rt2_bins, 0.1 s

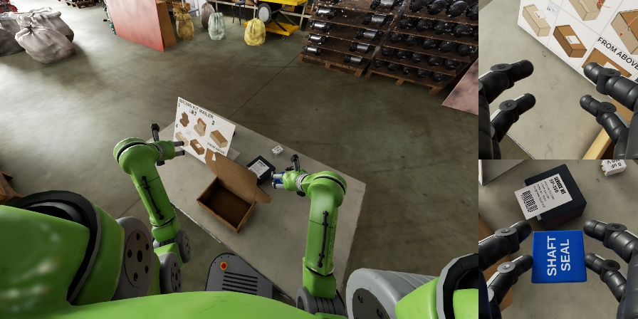R 460 -115 234, 58 29 -76, 45 -89 1, 47, tips 18 -32 147, 18 31 146, -18 33 147, -18 -33 147. L 485 345 301, 69 15 -71, 21 -98 0, 45, tips 18 31 146, 18 -31 147, -18 -31 147, -18 31 147. Base. Camera 105 11 805, 58 8 -81, 14 -99 0

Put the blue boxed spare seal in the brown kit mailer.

0 114 135 138 124 134 140 159 128 128 128 128 128 128 128 127 128 128 128 128 128 128 128 128 128 128 163 128 128 128 128 128 128 128 128 128 128 128 128 128 128 128
